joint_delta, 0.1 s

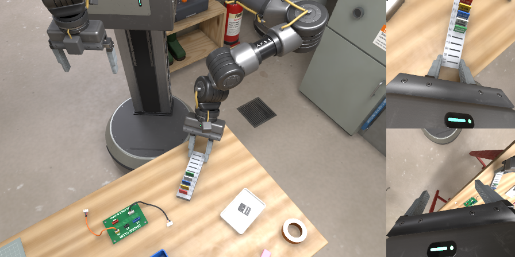R joints 150 -8 -132 98 -29 52 -158, 457 8 274, 0 0 -100, 0 100 0, 110. L joints 90 52 -103 120 -58 -30 -45, 546 284 16, 50 -13 -86, -26 -97 0, 39. Torso joints 684. Camera 985 288 790, -57 -3 -82, -5 100 0

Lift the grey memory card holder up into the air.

R498500499498500502501500 L504500501502496503504463
